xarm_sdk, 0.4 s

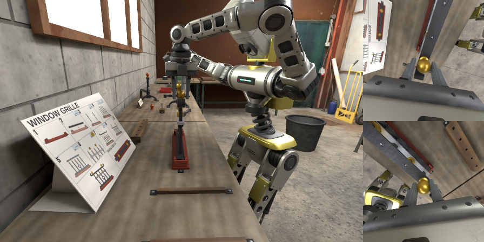R 364 -180 278, 0 0 -100, 60 -80 0, 30. L 452 53 278, 0 0 -100, -96 27 0, 38. Base. Camera 729 725 408, -37 -88 -30, -92 38 1
right.set_servo_cartesian([364.1, -180.0, 278.4, 179.9, 0.0, 37.2])
right.set_gripper_position(232)
left.set_servo_cartesian([452.2, 53.2, 278.0, -179.9, 0.1, -105.7])
left.set_gripper_position(294)
base.move(0.0, 0.0, 0.0)

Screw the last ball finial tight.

right.set_servo_cartesian([364.0, -179.8, 278.4, 179.9, 0.0, 37.2])
right.set_gripper_position(0)
left.set_servo_cartesian([452.1, 53.1, 278.0, -179.9, 0.1, -105.7])
left.set_gripper_position(0)
